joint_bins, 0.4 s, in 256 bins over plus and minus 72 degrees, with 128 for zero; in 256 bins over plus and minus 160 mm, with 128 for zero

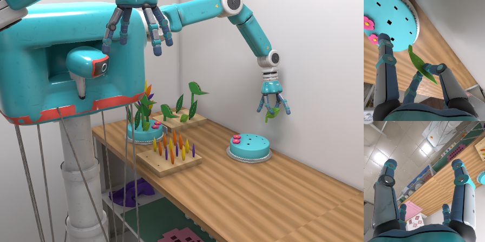R joints 105 18 -50 69 97 -115 -12, 419 21 604, 0 0 -100, 0 100 0, 126, tips 0 -73 123, 72 0 123, 0 72 123, -72 0 123. L joints 7 106 -84 72 5 35 0, 142 769 214, 25 -2 -97, 0 100 -2, 0, tips 0 6 122, 83 0 119, 0 -5 123, -75 0 122. Torso joints 680. Base. Camera 1095 -338 738, -77 53 -37, 57 82 -1

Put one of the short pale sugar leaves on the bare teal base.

128 128 128 128 128 128 128 255 128 128 128 128 128 128 128 128 128 128 128 128 126 109 129 111 130 126 124 0 128 128 128 128 128 128 128 128 128 128 128 128 128 128 128 128
